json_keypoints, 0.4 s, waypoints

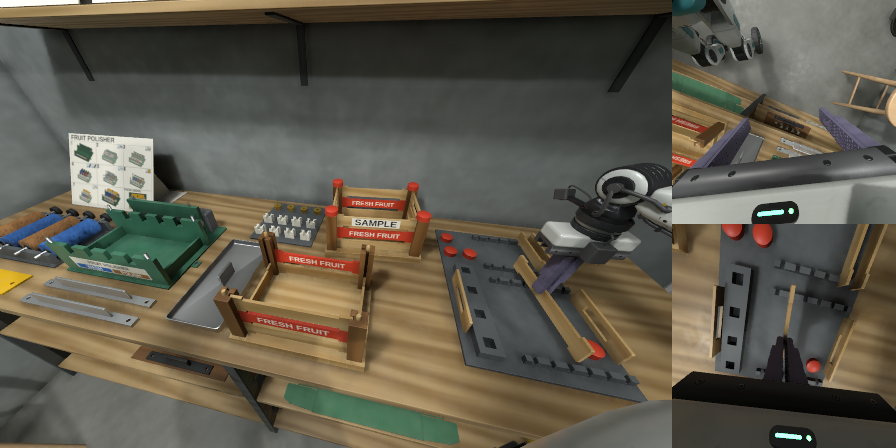R 296 -583 105, 0 -1 -100, -46 -89 1, 5. L 381 380 298, 0 0 -100, 0 100 0, 128. Base. Camera 152 -30 527, 75 -27 -60, -34 -94 0
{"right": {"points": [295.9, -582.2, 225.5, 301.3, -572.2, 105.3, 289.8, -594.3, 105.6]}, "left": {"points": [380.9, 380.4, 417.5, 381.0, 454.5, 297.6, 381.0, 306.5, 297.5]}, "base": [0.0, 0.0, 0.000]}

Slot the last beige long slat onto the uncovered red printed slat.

{"right": {"points": [363.1, -465.1, 270.1, 364.4, -455.8, 150.1, 362.2, -475.6, 150.2]}, "left": {"points": [381.2, 380.6, 417.4, 381.2, 454.6, 297.4, 381.2, 306.6, 297.4]}, "base": [0.0, -0.1, 0.000]}
